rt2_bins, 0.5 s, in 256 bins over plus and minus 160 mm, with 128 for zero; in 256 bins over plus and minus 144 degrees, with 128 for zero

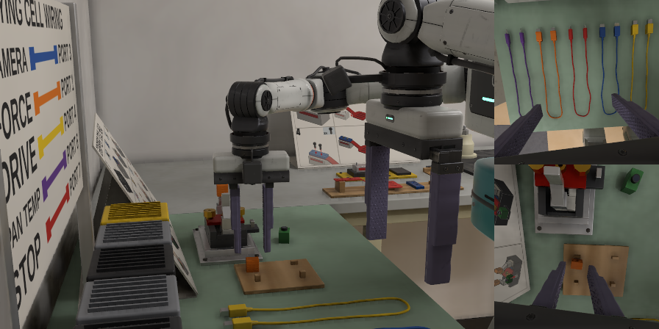R 519 -123 59, 0 0 -100, -100 2 0, 41. L 373 240 181, 0 0 -100, 17 -99 0, 128. Base. Camera 596 852 420, -7 -97 -21, -100 8 -2

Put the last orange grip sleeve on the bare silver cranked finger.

0 128 127 112 128 128 128 174 128 128 128 128 128 128 0 128 128 128
